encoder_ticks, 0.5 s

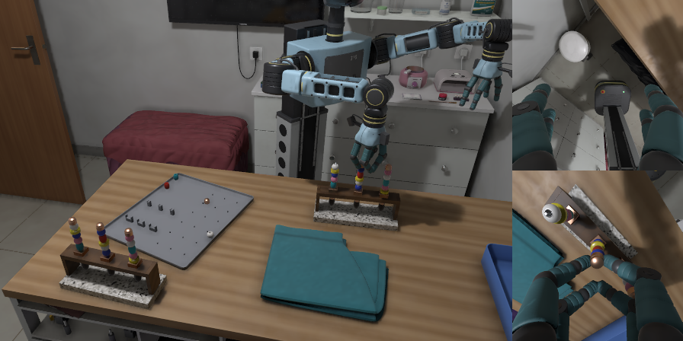R joints 110 47 -106 76 -77 93 116, 552 -303 1042, 0 0 -100, -2 100 0, 9, tips 18 -13 130, 19 12 131, -19 5 127, -19 -5 127. L joints 113 27 -95 63 -74 104 -54, 562 185 1139, 0 0 -100, 0 -100 0, 112, tips 19 66 131, 19 -66 131, -19 -66 131, -19 66 131. Torso joints 691. Base. Camera 1245 -1132 1657, -72 47 -52, 55 84 0
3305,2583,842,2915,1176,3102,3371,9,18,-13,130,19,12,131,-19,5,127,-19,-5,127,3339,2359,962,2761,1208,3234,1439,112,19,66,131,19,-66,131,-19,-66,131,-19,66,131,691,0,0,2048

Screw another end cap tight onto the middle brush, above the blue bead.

3320,2606,822,2924,1185,3099,3892,0,19,14,113,19,-27,100,-19,-26,102,-19,26,103,3339,2359,962,2761,1208,3234,1439,112,19,66,131,19,-66,131,-19,-66,131,-19,66,131,691,0,0,2048
